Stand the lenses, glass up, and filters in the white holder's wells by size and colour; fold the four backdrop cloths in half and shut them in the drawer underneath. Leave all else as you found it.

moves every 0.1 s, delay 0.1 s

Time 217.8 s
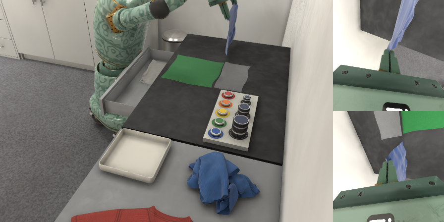C538 R574637616542590487415544528002e494617589 L591639666542590486415544528002e548621736

hold
hold
hold
hold
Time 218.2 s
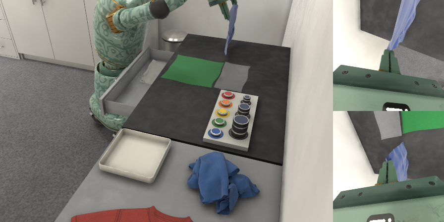C538 R574637616542590487415544528002e494617589 L591639666542590486415544528002e548621736

hold
hold
L500500502
R497502500 L498503502
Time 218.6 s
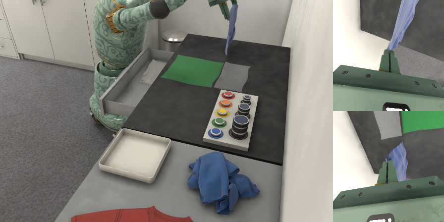C538 R574637616542590487415544528002e494617589 L591639666542590486415544528002e548621736

R494506501 L496506503
R491510502 L493509504
R488512502500500501500 L490511505501500501500
R485513504501500502500 L486513507501500502500
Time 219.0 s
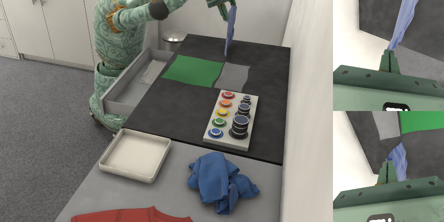C538 R572641617542590487415544528002e492619586 L589642667542590486415544528002e549623738

R483514505501501503500 L484514508501499502500
R482514505501500503500e497510491 L483515508501499503500
R482515505501500503500 L484515507502500503500
R482516505501501503500 L484515507502500503500
